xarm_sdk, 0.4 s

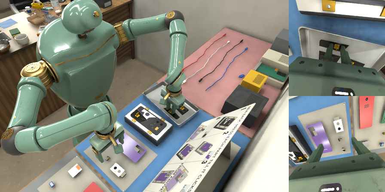R 563 -225 111, 1 0 -100, 0 -100 0, 90. L 571 141 19, 0 -1 -100, -99 15 0, 24. Base. Camera 901 -401 790, -46 50 -73, 74 67 -1
right.set_servo_cartesian([562.8, -224.9, 110.7, 180.0, -0.3, 0.1])
right.set_gripper_position(695)
left.set_servo_cartesian([571.2, 141.0, 18.6, 179.8, -0.3, -98.4])
left.set_gripper_position(187)
base.move(0.0, 0.0, 0.0)

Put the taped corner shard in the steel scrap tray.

right.set_servo_cartesian([562.7, -225.1, 110.8, 180.0, -0.3, 0.1])
left.set_servo_cartesian([563.7, 124.3, 74.4, 180.0, -0.4, -97.9])
